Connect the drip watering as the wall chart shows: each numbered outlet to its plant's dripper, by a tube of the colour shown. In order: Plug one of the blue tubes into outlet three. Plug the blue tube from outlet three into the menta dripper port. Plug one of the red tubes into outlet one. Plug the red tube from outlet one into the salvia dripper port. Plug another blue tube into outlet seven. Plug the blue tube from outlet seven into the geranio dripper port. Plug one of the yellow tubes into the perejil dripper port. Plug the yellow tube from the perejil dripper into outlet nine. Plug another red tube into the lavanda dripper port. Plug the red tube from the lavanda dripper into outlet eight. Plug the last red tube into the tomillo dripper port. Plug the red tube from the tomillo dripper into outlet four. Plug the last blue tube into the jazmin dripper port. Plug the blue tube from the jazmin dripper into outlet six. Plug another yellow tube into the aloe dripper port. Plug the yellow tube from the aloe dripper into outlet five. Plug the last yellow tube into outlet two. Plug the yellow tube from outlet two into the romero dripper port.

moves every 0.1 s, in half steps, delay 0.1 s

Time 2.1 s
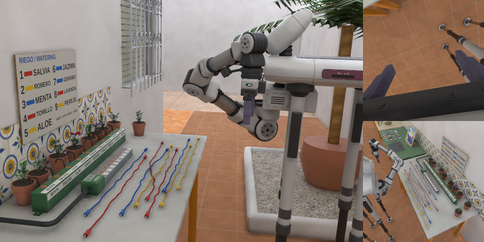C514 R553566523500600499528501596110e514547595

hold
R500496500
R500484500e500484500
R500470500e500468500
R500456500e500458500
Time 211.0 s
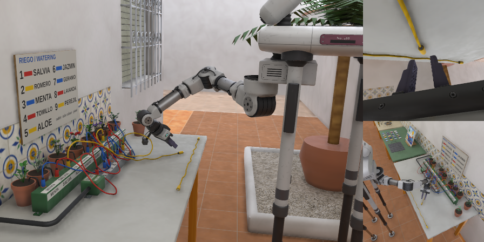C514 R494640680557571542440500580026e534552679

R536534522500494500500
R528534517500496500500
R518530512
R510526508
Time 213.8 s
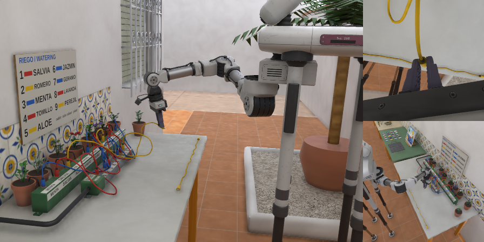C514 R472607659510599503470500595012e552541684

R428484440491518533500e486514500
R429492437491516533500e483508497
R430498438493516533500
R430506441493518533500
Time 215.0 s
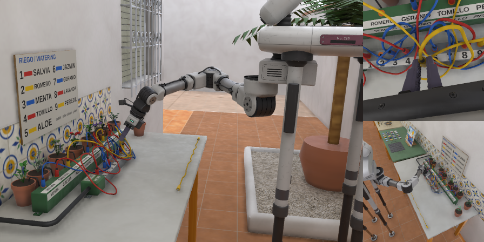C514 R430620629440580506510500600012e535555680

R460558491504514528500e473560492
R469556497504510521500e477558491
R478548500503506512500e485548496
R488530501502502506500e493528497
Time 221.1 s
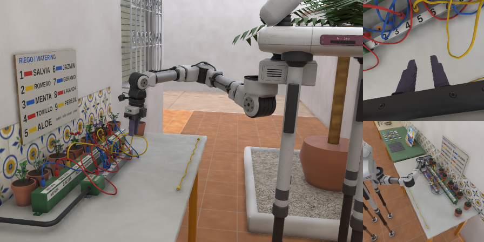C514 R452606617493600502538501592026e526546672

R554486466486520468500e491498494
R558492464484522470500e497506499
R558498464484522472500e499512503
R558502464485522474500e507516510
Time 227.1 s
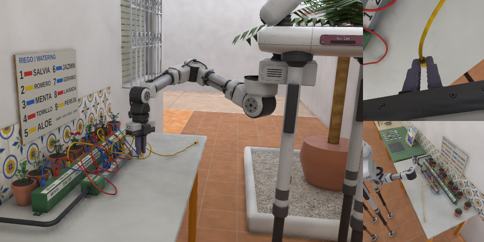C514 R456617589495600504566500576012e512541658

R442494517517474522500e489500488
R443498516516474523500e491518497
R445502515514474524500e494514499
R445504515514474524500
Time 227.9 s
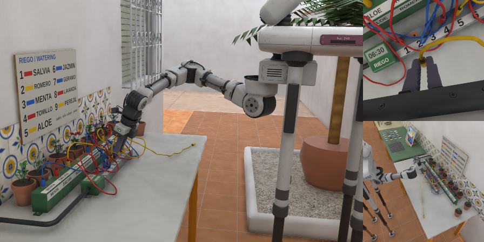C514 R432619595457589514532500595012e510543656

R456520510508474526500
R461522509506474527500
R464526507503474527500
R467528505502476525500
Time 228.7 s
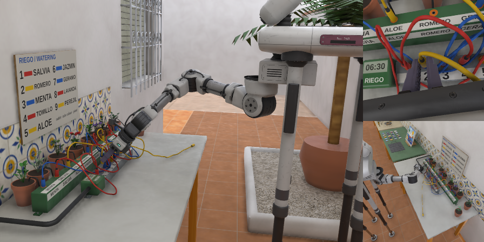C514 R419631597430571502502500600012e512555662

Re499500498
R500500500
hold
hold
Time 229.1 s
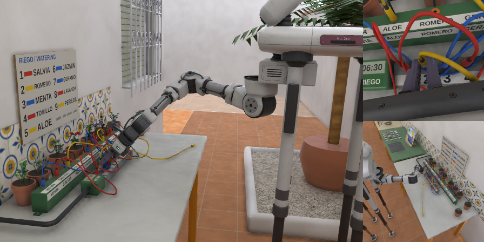C514 R418631597429571502502500600012e512555662

hold
hold
hold
hold
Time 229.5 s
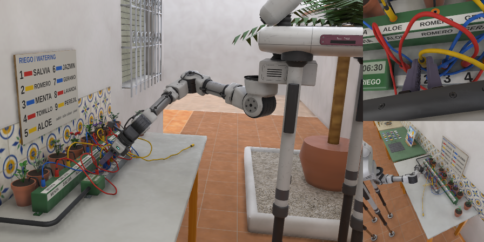C514 R418631597429571502502500600012e512555662

hold
R495510503494500487500
R489518505487500477500
R489518505485500474500
R495514503487500473500
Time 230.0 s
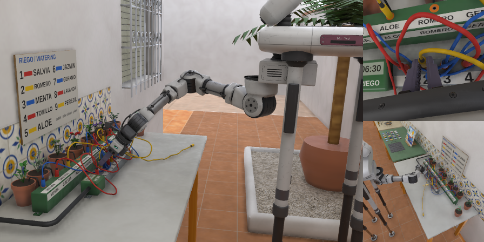C514 R417633598437578497503506600012e511555661

R502508499486500471500
R509504492484500472500e493502493
R517504489487500477500e499500498
R523500487492500484500e501500502
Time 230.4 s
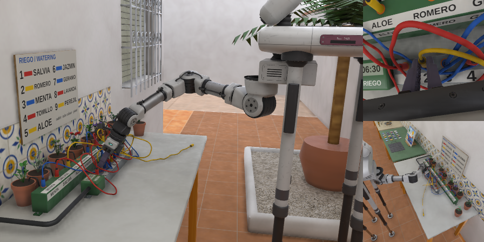C514 R418635597456589487505517598012e510555660

R522498490496500493500e506494506
R513496494502500503500e504490502
R502494499510500515500e506482501
R492492503515500526500
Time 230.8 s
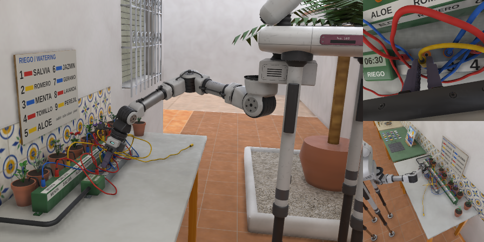C514 R421635595456589487505517598012e511553660

R490492507516500530500
R490492507516500530500
R491492504516500530500e501500502
R492492503517500529500
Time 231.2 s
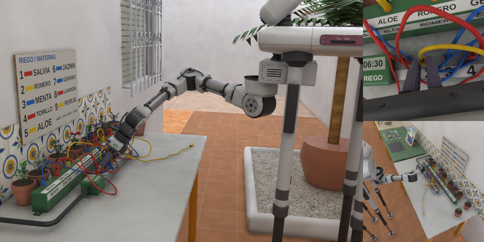C514 R419633597435576498503505600012e511551660

R494494502511500519500
hold
hold
hold
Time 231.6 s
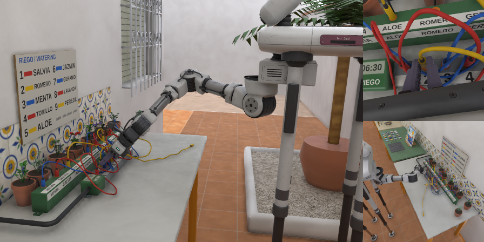C514 R418632597429570502503500600012e511553660

hold
hold
R502504499
R501510497
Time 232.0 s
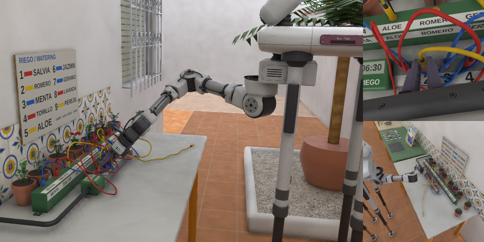C514 R418632597429571502503500600012e511553660

R501516497
R500518500
R500518500
R500520500
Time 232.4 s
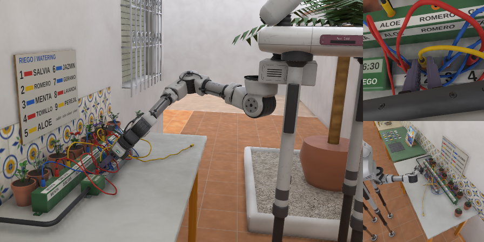C514 R418635596429570502503500600012e510556660

R500524500
R501526502e495510496
R501526502
R500518500
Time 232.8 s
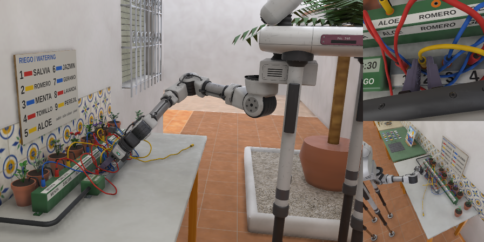C514 R418637596428569502503500600012e510558660

R501506502
R501498502
R500496500
hold
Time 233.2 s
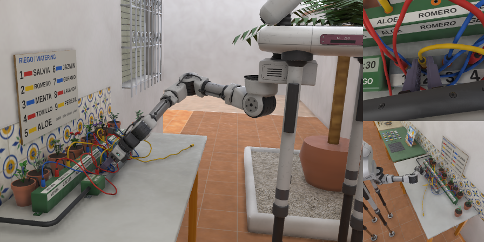C514 R418637596429571502503500600012e510557660

hold
R500496500500500500510
hold
hold
hold
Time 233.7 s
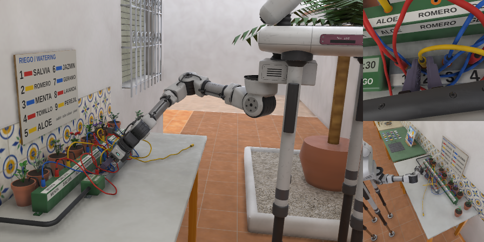C514 R418637596430571502503500600020e510556660

hold
hold
hold
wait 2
R522480500
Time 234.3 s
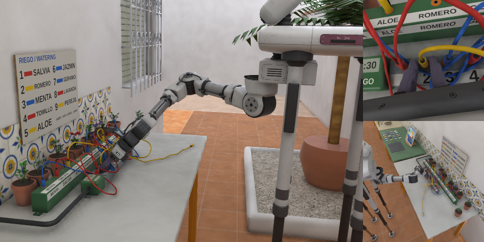C514 R418637596429571502503500600022e510556660

R540460499e522460514
R543450503501498494500e525444512
R538450506500498486504e523438506
R531450511501496476500e525440505
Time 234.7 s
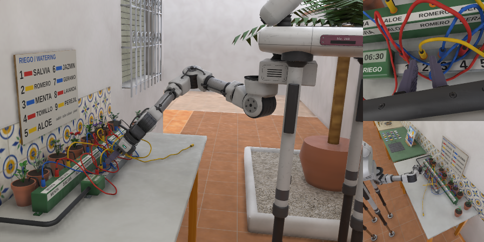C514 R427627597433574501502500600022e515546663

R527450516501496468500e524464511
R529450522500494464500e522496519
R532454529501492461500e523498521
R537458538501490461500
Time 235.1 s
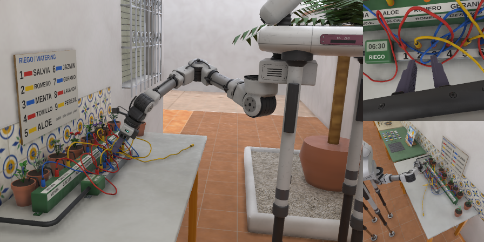C514 R434616602453588499497499600026e520541666

R543458546501490461500
R548462554502490463500e523502521
R554468563503488462500e524516525
R558474572503486462500
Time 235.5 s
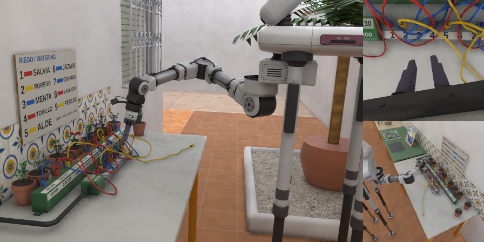C514 R444608613479598498489499599026e526541671

R562476579504486463500
R567480585506486465500e532490519
R570484590507484467500e533486517
R571492595508484468500e537490519
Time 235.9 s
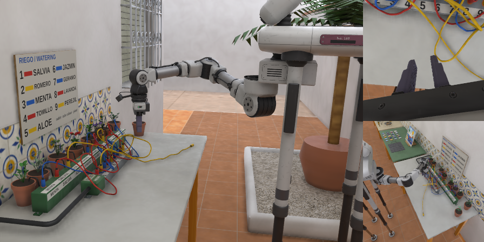C514 R458604631504600501478500597026e534539675

R571496595508484468500e536494517
R571500595509482470500e537492516
R571504595510482472500e537494516
R569510596509480474500e540496517
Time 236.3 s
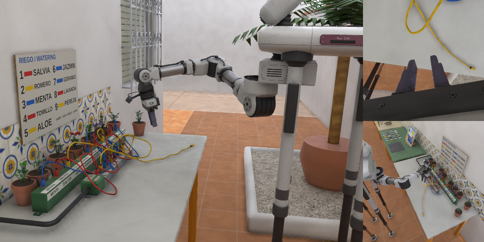C514 R473604651525596509465500594026e542538679

R567514597511480476500e540498517
R568518594512480478500e539498515
R567520593510478479500e541498514
R566526591511476481500e539500512
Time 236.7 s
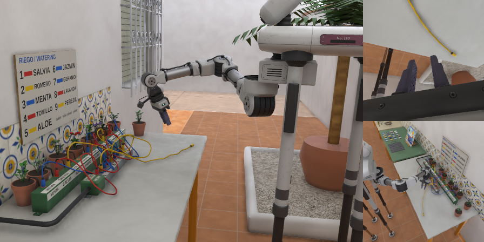C514 R488608672538590521451500587026e551538683

R563532590512474482500e539500512
R561538587512472482500e538500511
R558544584513470484500e536504510
R554550577514468486500e533508509
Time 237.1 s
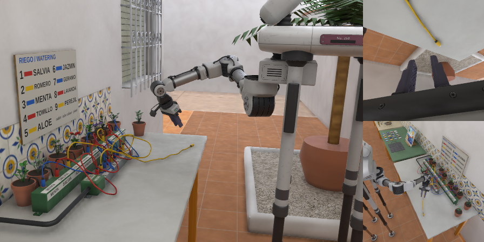C514 R501616691543582538434500575026e560538685

R548556569514468488500e530510509
R538562557512466489500
R530566545511464491500
R522570533510464493500
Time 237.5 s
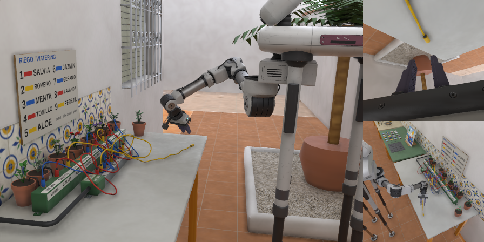C514 R510629704537574556417500556026e565542687

R517566525509466496500
R508540512506478498500
R501514502502492499500
hold
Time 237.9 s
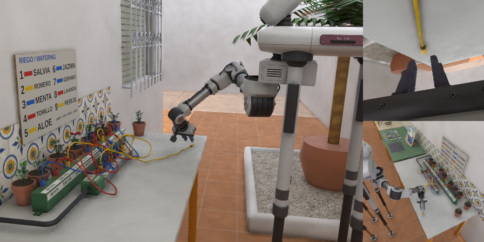C514 R512638707529571564409500541026e566545689

R500500500
R502502503
R509514521500502500500e504504502
R516530538e508512504
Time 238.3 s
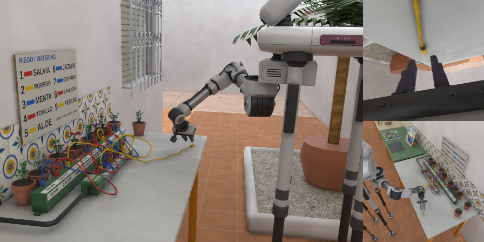C514 R513640709530571564409500542026e567546689

R517534539500502500500e508516504
R512532528
R509528518
R505524511
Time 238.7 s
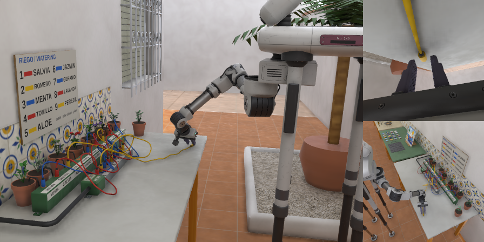C514 R515647716530571564410500543026e568550690

R503514505
hold
R500502500
hold
R500502500500500500474
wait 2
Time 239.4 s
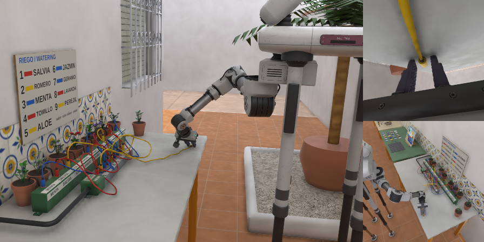C514 R516648716530571564410500543026e568551690

hold
hold
hold
hold
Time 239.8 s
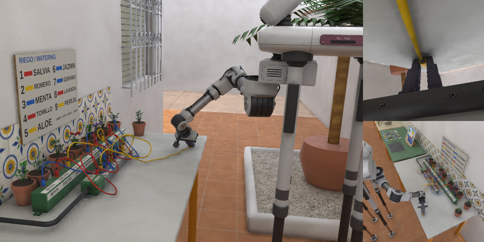C514 R516648716530571564409500543012e568551690

hold
R495474496498506501500
R486444490497514502500
R476426482493524504500
R466422475492532506500
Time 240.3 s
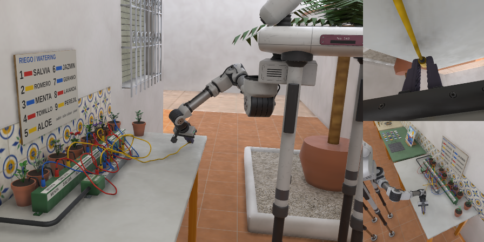C514 R512636713536574557416499554012e568547689

R454422463490534507500e466474489
R443426454490534507500e455476487
R436432444489534509500e452484486
R432440437491532511500
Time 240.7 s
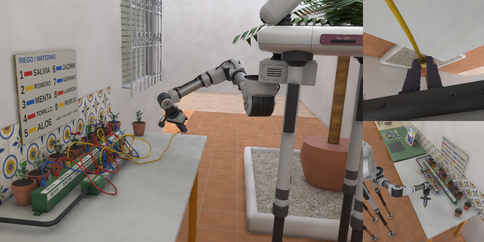C514 R501622704543579543430500571012e560542687

R428446435491528511500
R426452432489526512500
R423458428490524514500e447498482
R421464425491524516500e447494478
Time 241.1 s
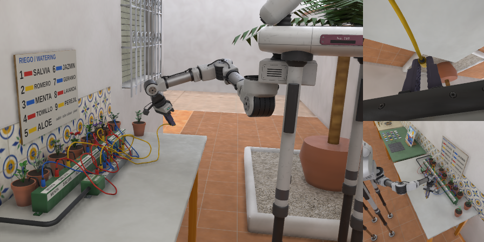C514 R483610687542587526448500585012e548542683

R420468423491522518500e447500478
R420472423491520518500e450504478
R420476423491520518500e448506477
R419480422492520520500e449504474
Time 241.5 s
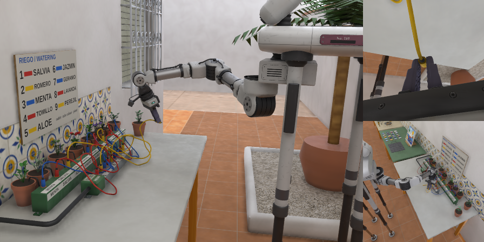C514 R466604670533593513462500593012e537542678

R416484421493518522500e451506473
R416486421493518522500e451504470
R415488420494516523500e456504470
R417492419495516525500e458506470
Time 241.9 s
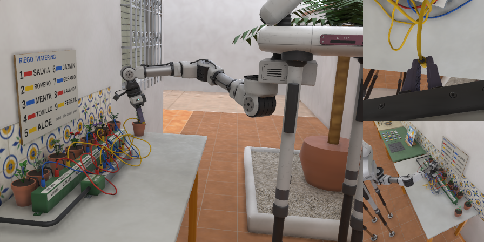C514 R448601653518598505474500597012e526543671

R415496420493516526500e461508471
R415500420494516528500e460508469
R415504422496514529500e466510470
R415506422496514534500e471510474
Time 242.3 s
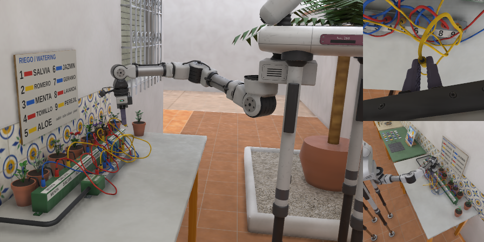C514 R429601635498600500486500599012e517545664

R417510426496514534500e473508474
R421516428497514536500
R424522433498512537500
R428526440499510539500
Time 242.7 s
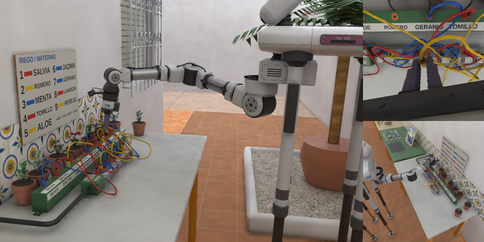C514 R412605620473596499497500600012e511548659

R435528450499510539500e488512489
R443532458499510539500
R451536466501508540500
R457540476502506539500
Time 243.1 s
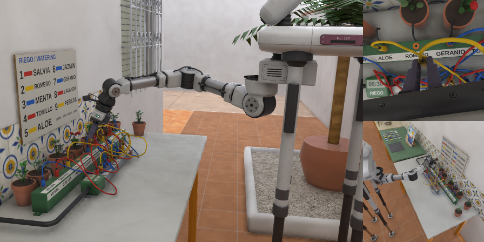C514 R400612611447585502504500600012e508551656

R464542483503506537500
R469542487503504534500
R476542492502502525500e493526497
R481540496500502514500
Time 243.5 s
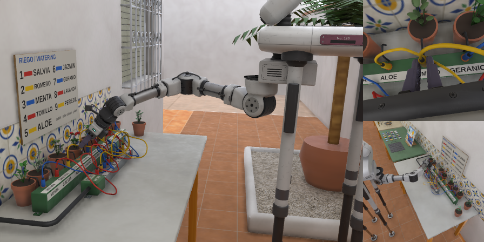C514 R394621608431572505508500600012e507557656

R487524499
hold
hold
hold
hold
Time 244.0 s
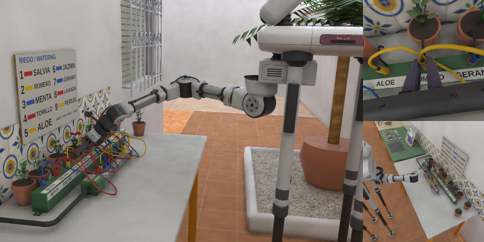C514 R393623608430571506508500600012e506560655

hold
R501508502
R501516502
R499520503
R500520500
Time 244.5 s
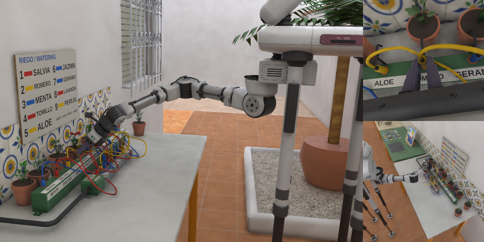C514 R393625608430571506508500600012e506562656

R500520500
R500518500
R501524502
R501528502
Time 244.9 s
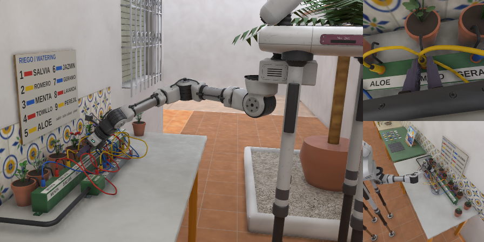C514 R393628608429570506508500600012e506564656

R501526502
hold
R503508501e498492497
R503498501
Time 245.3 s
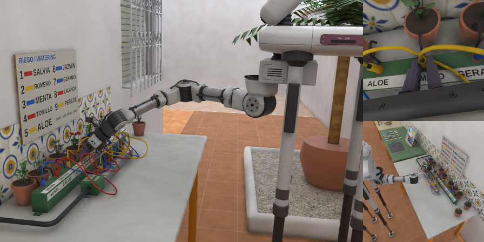C514 R393629608428570505508500600012e505564655

R503496501
hold
hold
R503496501500500500510
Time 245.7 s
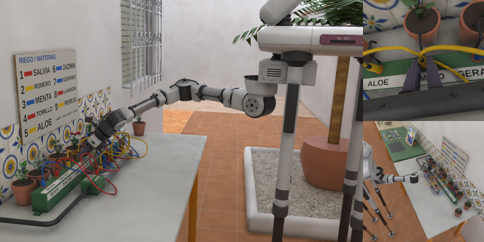C514 R392629608429571505508500600012e505563655

hold
hold
hold
hold
hold
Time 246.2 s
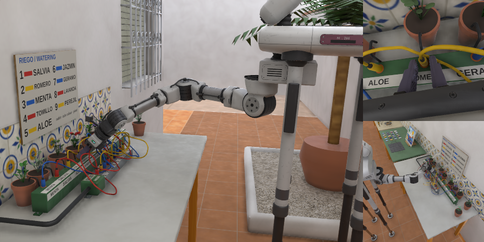C514 R393628609429571505508500600022e506563656

hold
hold
R519480499
R541458497
R554444495e529454529
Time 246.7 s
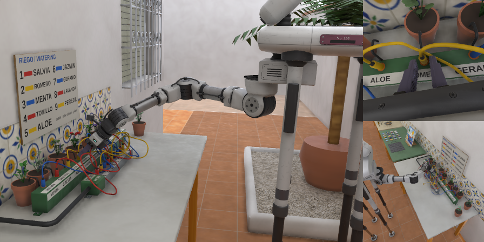C514 R397624608429571505508500600022e508560658

R560440496500500500504e534448530
R568432493e540446531
R575428493e544444530
R582428493e549442530
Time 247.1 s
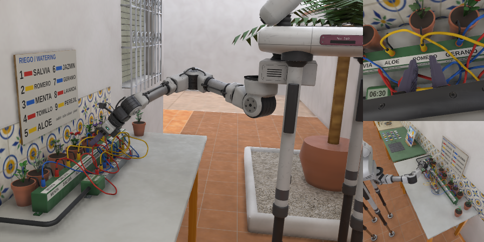C514 R414607607429570505508500600025e517548665

R589436493501500497540e553446529
R597450493501500497540
R603462492499500498540e553494537
R606466489500500500540
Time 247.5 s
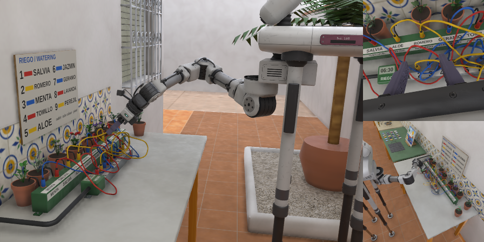C514 R435597605429571505508500600076e529541673

R607468491500500500540
R607470491499500498527e553496529
R600472491499500498500e546514529
R562482495e528510517
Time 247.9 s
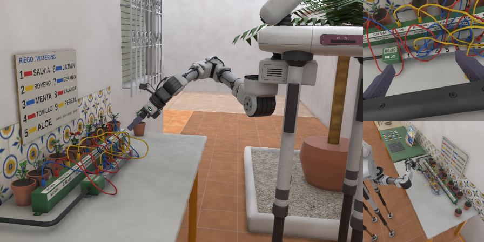C514 R455591604429570505508500600110e540541679

R522494497e508504504
hold
hold
hold
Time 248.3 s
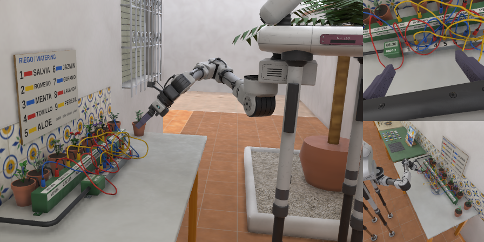C514 R458590603430571505508500600110e541541680

hold
hold
hold
hold
